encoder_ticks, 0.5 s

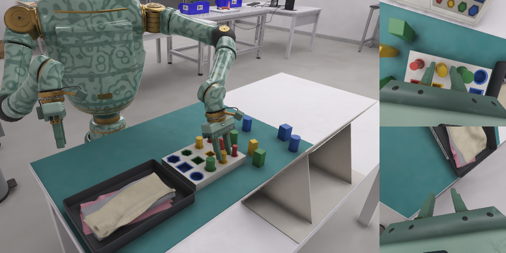R joints 40 17 -30 116 136 157 61, 496 -158 906, 34 0 -94, 94 0 34, 39. L joints 88 47 -105 84 83 -68 89, 593 335 815, 32 12 -94, 37 -93 0, 36. Torso joints 298. Base. Camera 1296 -50 1367, -82 30 -49, 34 94 1
2508,2244,1703,3371,3590,3833,2746,39,3055,2586,853,3004,2995,1270,3059,36,298,0,0,2048

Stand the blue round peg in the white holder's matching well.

2508,2244,1702,3371,3589,3834,2747,39,3096,2640,871,3039,3037,1225,3033,42,298,0,0,2048
